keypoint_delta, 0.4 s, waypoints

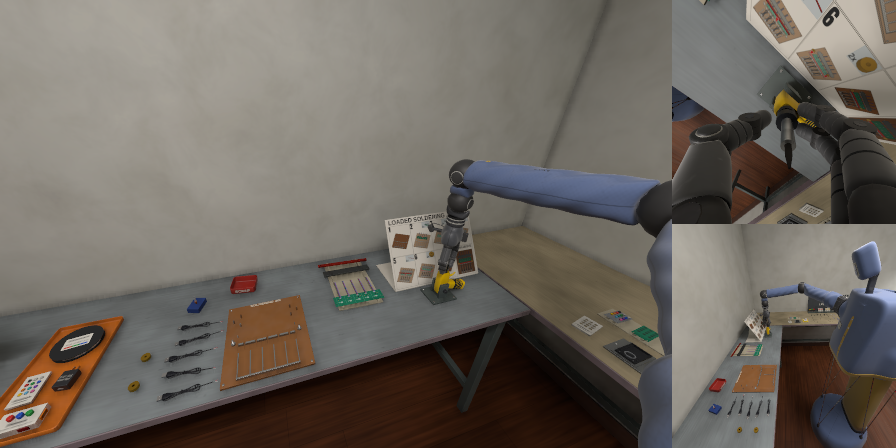R 413 571 764, 0 100 0, 58 0 82, 32, tips 0 -28 177, 15 27 178, -15 27 178. Base. Head -16 27. Camera 1522, 0 46 89, 100 0 0

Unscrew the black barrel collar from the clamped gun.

R500500501507500509491500489t500508500i500495500m500493500 B501500500 E499497
